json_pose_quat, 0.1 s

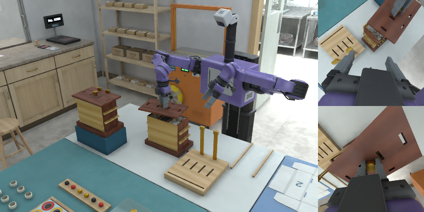R 546 -80 255, 0 0 -100, -17 -99 0, 27. L 437 144 312, 40 -38 -83, -68 -74 0, 94. Base. Camera 1580 1065 1009, -59 -68 -44, -74 67 -3
{"right": {"position": [0.546, -0.080, 0.255], "rotation": [0.001, 0.996, -0.084, -0.002], "gripper": 0.027}, "left": {"position": [0.437, 0.144, 0.312], "rotation": [0.107, 0.892, -0.347, 0.268], "gripper": 0.094}, "base": [0.000, 0.000, 0.000]}

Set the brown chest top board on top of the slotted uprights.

{"right": {"position": [0.549, -0.045, 0.248], "rotation": [0.000, 0.987, -0.158, 0.002], "gripper": 0.000}, "left": {"rotation": [0.107, 0.892, -0.347, 0.269]}}
